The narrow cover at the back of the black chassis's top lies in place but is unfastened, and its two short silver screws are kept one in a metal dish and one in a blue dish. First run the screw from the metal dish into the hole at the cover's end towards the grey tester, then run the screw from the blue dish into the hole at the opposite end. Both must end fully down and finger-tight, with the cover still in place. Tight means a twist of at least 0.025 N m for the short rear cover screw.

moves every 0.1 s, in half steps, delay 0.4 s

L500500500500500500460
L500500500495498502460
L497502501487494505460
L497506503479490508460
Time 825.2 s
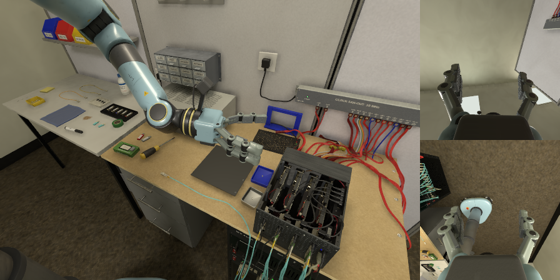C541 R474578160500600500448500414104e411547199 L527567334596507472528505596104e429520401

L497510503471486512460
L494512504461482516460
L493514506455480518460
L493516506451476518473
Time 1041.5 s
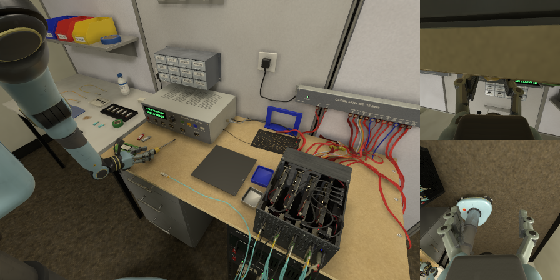C541 R473614161495600502448499414104e410575199 L419658424564529571426500567048e386563370

L478490460
hold
L500500500
hold
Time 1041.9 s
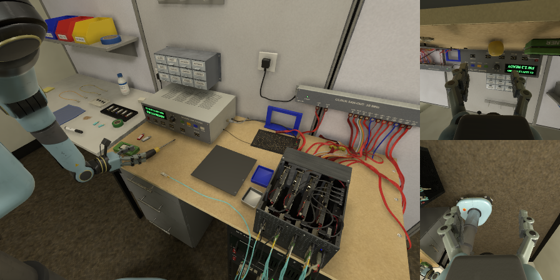C541 R473614161495600502448499414104e410575199 L411649413564530571426500567089e374553369

hold
hold
hold
hold
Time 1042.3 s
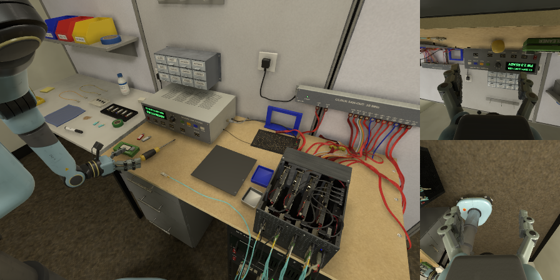C541 R473614161495600503448499414104e410575199 L409648408565529570427500568104e372552366

hold
hold
hold
hold
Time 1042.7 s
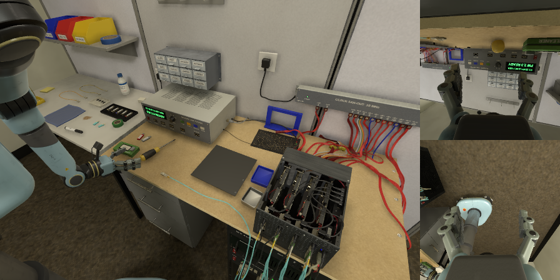C541 R473614161495600503448499414104e410575199 L409648408565529570427500568104e372552366

hold
hold
hold
hold
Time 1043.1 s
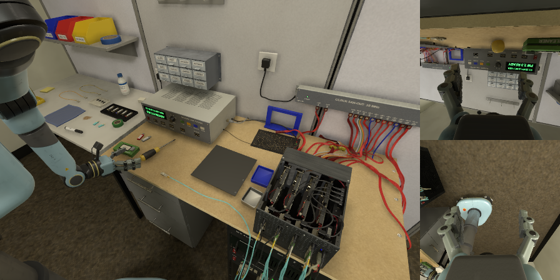C541 R473614161495600503448499414104e410575199 L409648408565529570427500568104e372552366

hold
hold
hold
hold
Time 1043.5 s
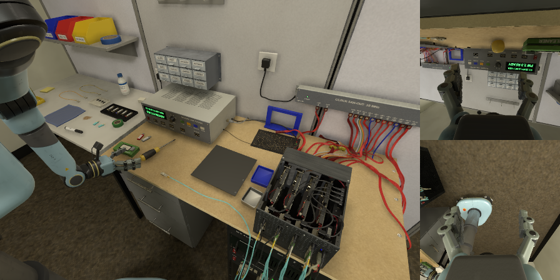C541 R473614161495600503448499414104e410575199 L409648408565529570427500568104e372552366

done
